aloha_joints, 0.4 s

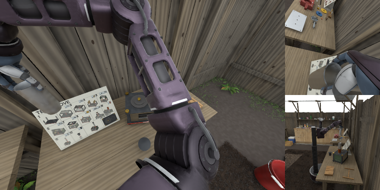R joints 128 26 -106 87 115 -70 22, 506 -19 1238, -16 -12 -98, 79 59 -20, 49, tips 12 8 104, 20 70 105, 6 70 105, -9 36 47, -18 35 43. Torso joints 712. Base. Head -52 46. Camera 103 -60 1435, 43 -55 -72, -79 -62 0
[2.239, 0.456, -1.851, 1.515, 2.000, -1.223, 0.378, 0.61, 0.012, 0.008, 0.104, 0.020, 0.070, 0.105, 0.006, 0.070, 0.105, -0.009, 0.036, 0.047, -0.018, 0.035, 0.043, 0.712, 0.000, 0.000, 0.000, -0.907, 0.801]

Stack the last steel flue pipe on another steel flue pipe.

[2.242, 0.458, -1.851, 1.519, 2.000, -1.224, 0.380, 0.42, 0.013, 0.032, 0.100, 0.019, 0.058, 0.104, 0.005, 0.057, 0.102, -0.009, 0.037, 0.047, -0.018, 0.035, 0.043, 0.712, -0.006, -0.048, -0.155, -0.906, 0.801]
